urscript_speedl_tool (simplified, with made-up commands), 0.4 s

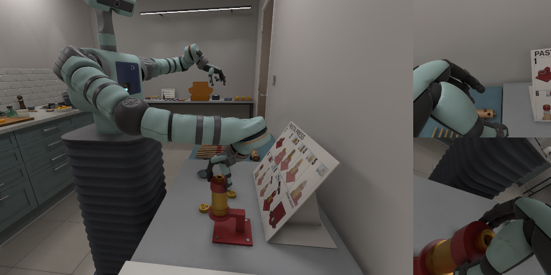R 31 319 525, -1 100 0, -67 -1 74, 62, tips 13 2 105, 18 77 105, 4 76 106. L 58 58 1029, 19 87 -46, -92 0 -39, 34, tips 13 -7 105, 13 -71 105, 5 -36 62. Base. Camera 499, -1 32 95, 100 2 0

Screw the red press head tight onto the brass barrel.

right: speedl(in_tool([0.000, -0.001, 0.000, 0.00, 0.00, 0.04]), a=5)
right: rq_move(91)
right: set_thumb([0.000, 0.012, 0.000])
right: set_index([0.000, -0.013, 0.000])
right: set_middle([0.000, -0.013, 0.000])
left: speedl(in_tool([0.001, 0.001, 0.000, 0.00, 0.00, 0.00]), a=5)
left: rq_move(147)
left: set_thumb([0.000, 0.000, 0.000])
left: set_index([0.000, 0.000, 0.000])
left: set_middle([0.000, 0.000, 0.000])
set_base([0.000, 0.000, 0.000])
